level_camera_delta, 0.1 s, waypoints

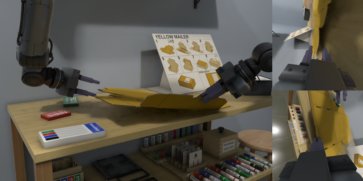R 214 186 776, -74 63 24, -31 -64 70, 3. L -151 182 904, 80 33 50, -27 95 -18, 35. Base. Camera 254, 0 21 98, 100 0 0

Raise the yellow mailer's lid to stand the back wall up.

R501500499499500500497 L525510520496497500500 B500501500
